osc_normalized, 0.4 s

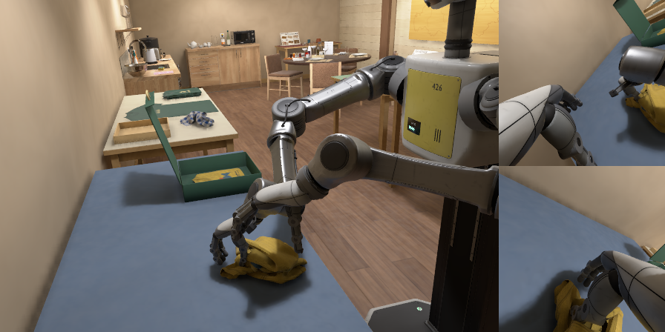R 721 34 29, -1 0 -100, 79 -61 -1, 46, tips 14 20 134, 25 82 136, 6 82 135, -11 83 131. L 669 273 233, 15 -8 -98, -85 49 -17, 104, tips 9 10 133, 25 -112 135, 6 -113 135, -11 -113 131. Base. Camera 833 927 649, -19 -91 -36, -97 22 -7

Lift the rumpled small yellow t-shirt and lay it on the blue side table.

[-0.007, -0.007, 0.006, 0.000, 0.000, 0.000, 0.10, 0.001, -0.007, 0.000, 0.000, 0.000, 0.000, 0.000, 0.000, 0.000, 0.000, 0.000, 0.000, 0.000, 0.000, 0.000, 0.000, 0.000, 0.000, -1.00, 0.000, 0.000, 0.000, 0.000, 0.000, 0.000, 0.000, 0.000, 0.000, 0.000, 0.000, 0.000, 0.000, 0.000, 0.000]
